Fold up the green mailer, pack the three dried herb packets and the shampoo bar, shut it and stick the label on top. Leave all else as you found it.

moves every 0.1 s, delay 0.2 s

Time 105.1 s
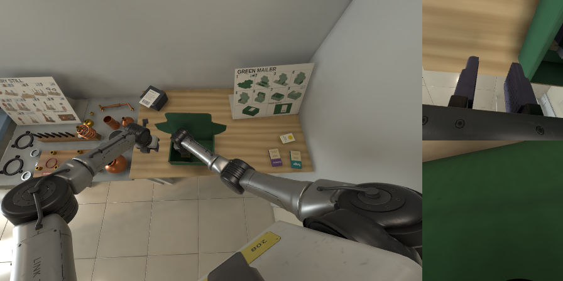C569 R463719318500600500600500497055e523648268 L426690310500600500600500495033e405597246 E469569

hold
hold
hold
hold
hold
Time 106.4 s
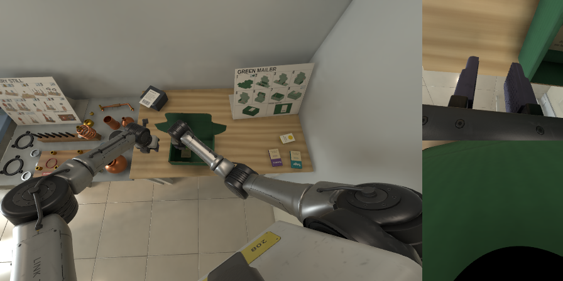C569 R466697317499600501600501497073e527651264 L426690310500600500600500495033e406597246 E469569

R564503491500498499500
R565506492500498500500
R565507491499498500500
R565507490499498499500
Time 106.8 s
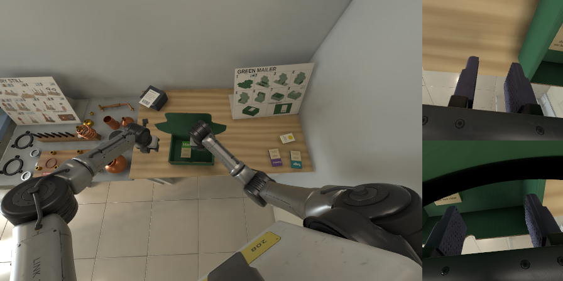C569 R494695313500600501600500500073e552660255 L426689310500600500600500495033e405597246 E469569

R565506491500497499500
R564506491
R564506491500498500500
R564506491499498500500
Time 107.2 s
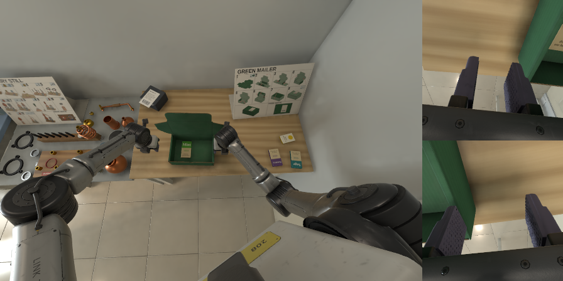C569 R522698309500600501600500503073e574662246 L426690310500600500600500495033e405597246 E469569

R564506492499498500500
R564506491500498499500
R564506491500498499500
R564506491500498500500
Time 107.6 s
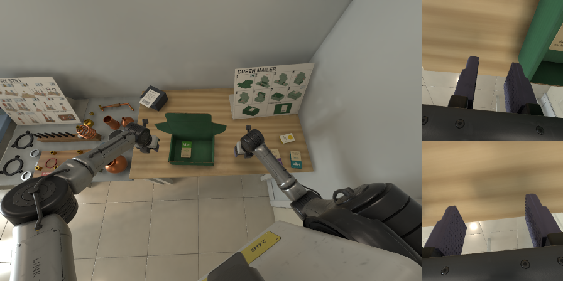C569 R549700305500600500600500506073e595658237 L426690310500600500600500495033e405597246 E469569

R563506491500498500500
R563506491500498500500
R562506491500498500500
R551505493500498500500
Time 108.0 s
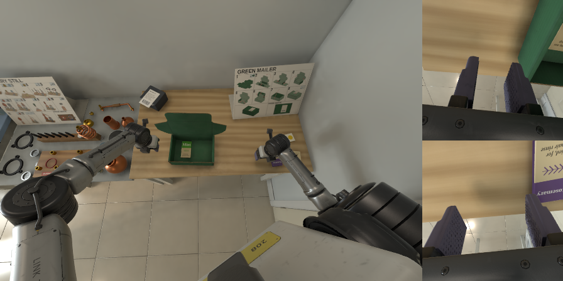C569 R572703301500600500600500509073e609651230 L426690310500600500600500495033e405597246 E469569

R537503495
R518502498
R506501499
hold
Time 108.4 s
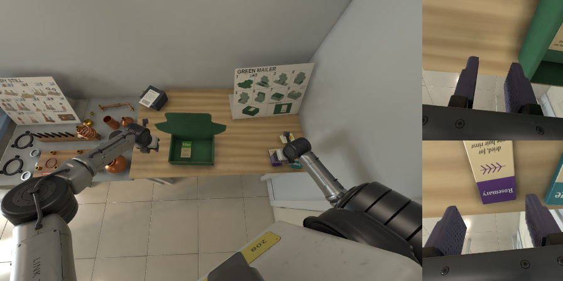C569 R592704298499600500599501511073e621642224 L426690310500600500600500495033e405597246 E469569

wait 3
R499500500
R499500500
hold
hold
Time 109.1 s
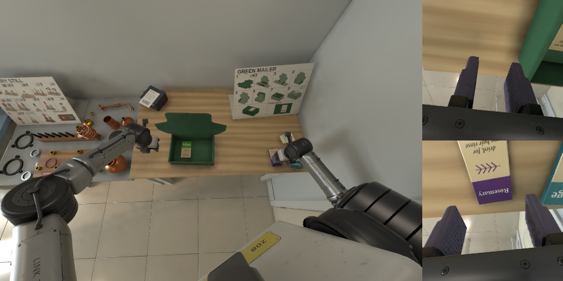C569 R592705298500600500599500511073e622642224 L426690310500600500600500495033e405597246 E469569

R499509506500500500508
R498519511
R497527514
R498529513
R499526509
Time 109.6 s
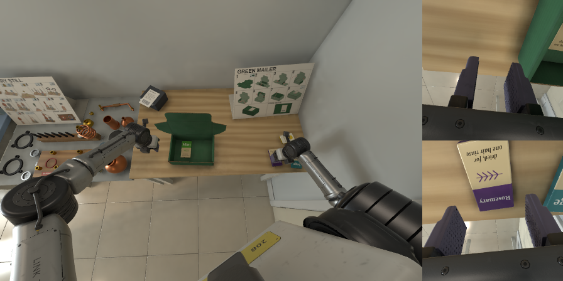C569 R591708301500600500599500511074e620643226 L426690310500600500600500495033e405597246 E469569

R500520503
R500511500
hold
hold
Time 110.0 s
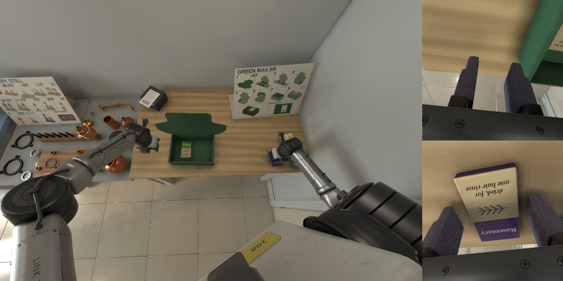C569 R591720304500600500599500511081e615647231 L426690310500600500600500495033e405597246 E469569

hold
hold
hold
R500500500500500500494
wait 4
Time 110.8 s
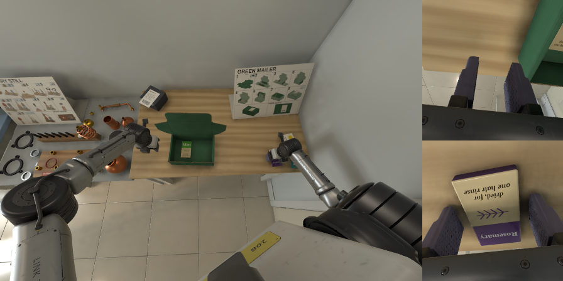C569 R591720304500600500599500511081e615647231 L426690310500600500600500495033e405597246 E469569

R500500500500500500494
hold
R500500500500500500494
hold
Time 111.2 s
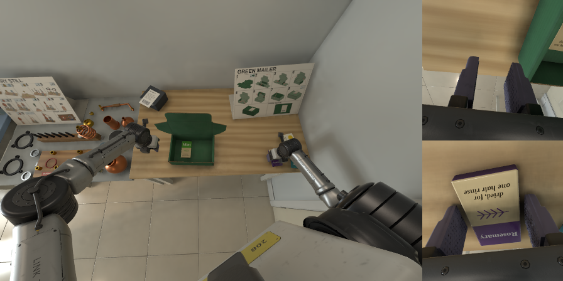C569 R591720304500600500599500511069e615647231 L426690310500600500600500495033e405597246 E469569

R500500500500500500494
hold
R500500500500500500494
hold
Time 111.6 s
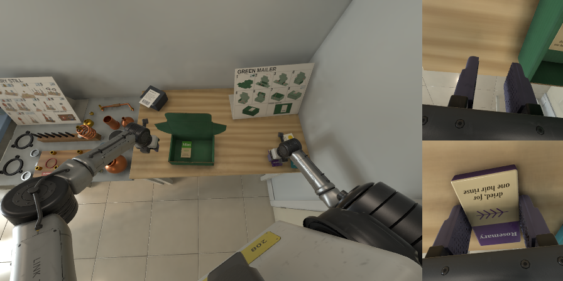C569 R591720304500600500599500511057e615647231 L426690310500600500600500495033e405597246 E469569

hold
R499490500
R497473501500500500494
R484465503
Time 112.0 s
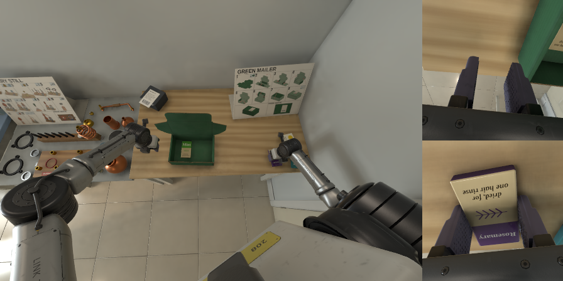C569 R591720304500600500599500511055e615647231 L426690310500600500600500495033e405597246 E469569

R462471505500501500500
R444480507500502500500
R436485509500503500500
R436487510500503500500
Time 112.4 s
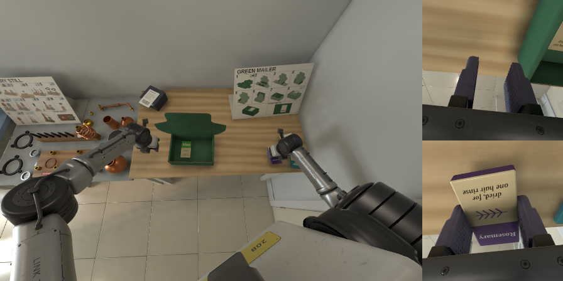C569 R583708305500600500599500511055e615647232 L427690310500600500600500495033e405597246 E469569

R436488509500503500500
R436489509500502500500
R436488509500502500500
R436488509500503501500
